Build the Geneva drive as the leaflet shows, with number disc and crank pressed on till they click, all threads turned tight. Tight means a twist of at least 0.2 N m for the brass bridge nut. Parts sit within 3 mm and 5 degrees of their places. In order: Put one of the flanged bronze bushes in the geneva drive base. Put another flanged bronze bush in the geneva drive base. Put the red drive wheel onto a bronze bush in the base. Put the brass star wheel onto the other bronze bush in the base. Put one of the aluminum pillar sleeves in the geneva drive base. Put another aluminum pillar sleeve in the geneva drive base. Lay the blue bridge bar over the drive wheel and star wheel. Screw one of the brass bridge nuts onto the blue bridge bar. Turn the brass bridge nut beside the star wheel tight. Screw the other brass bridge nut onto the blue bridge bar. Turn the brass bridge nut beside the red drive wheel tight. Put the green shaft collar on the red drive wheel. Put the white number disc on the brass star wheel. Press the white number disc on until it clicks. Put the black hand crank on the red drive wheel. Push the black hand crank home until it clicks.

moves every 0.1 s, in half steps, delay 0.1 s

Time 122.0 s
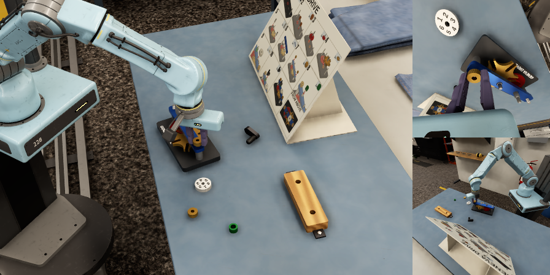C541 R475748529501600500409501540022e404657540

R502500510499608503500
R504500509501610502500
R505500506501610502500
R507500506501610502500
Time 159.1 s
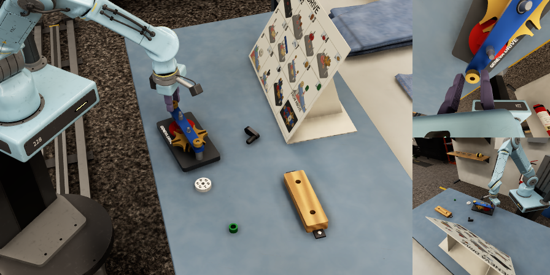C541 R460748563501600500463500407031e398645548

R499500503499506503500
R495500504500544500500
R492500506500584500500
R491500509500602500500
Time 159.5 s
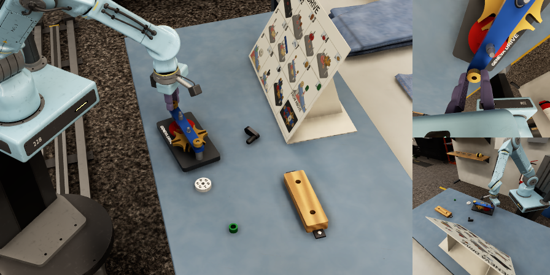C541 R459748564500600500450500414023e399645550

R492500510500610500500
R492500510500610500500
R494500511498610501500
R497500512499610503500
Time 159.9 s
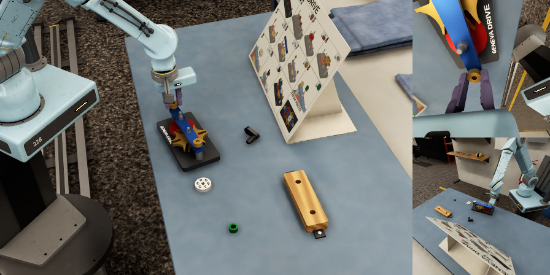C541 R458748566500600500403500476023e399641558

R499502512501614502500
R499502513498618501500
R503502512499618503500
R502502510501616502500
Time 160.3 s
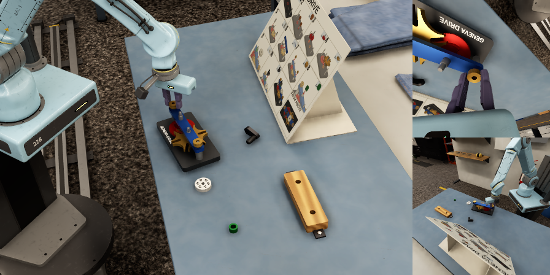C541 R459748568500600500418501557023e402639567

R504502509501614502500
R505502506501618502500
R506502504501616502500
R505502502501618502500
